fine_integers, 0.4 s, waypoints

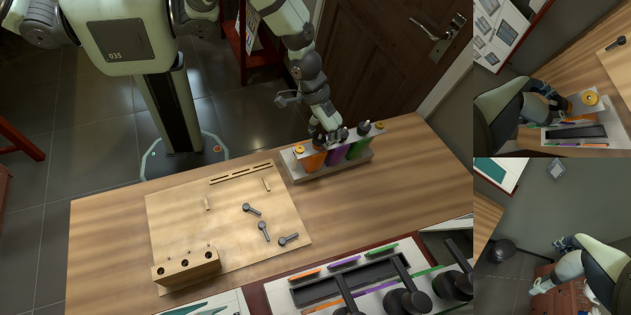R 475 -330 1238, 1 1 -100, 96 -29 0, 81, tips 13 -10 103, 18 89 104, 3 90 105, -11 90 102. L 401 510 952, -1 0 -100, -76 -65 1, 28, tips 14 -19 105, 20 -59 105, 5 -59 105, -8 -36 46. Base. Camera 813 276 1536, -54 1 -84, 7 100 -3
47522,-33050,123830,-25196,-18730,-145,8060,1255,-1035,10329,1774,8898,10428,332,8962,10528,-1053,8989,10218,40113,50958,95162,28478,-13178,-143,2774,1368,-1884,10457,1980,-5910,10519,529,-5926,10498,-836,-3588,4645,0,0,0

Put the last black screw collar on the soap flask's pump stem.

47556,-32918,123862,-25209,-18739,-123,8060,1251,-1032,10330,1776,8897,10428,329,8961,10529,-1056,8988,10219,40126,51020,94983,19966,-24260,-67,1297,1297,-2979,10159,1904,-5223,10432,539,-5486,10383,-834,-3592,4637,0,-6,-2
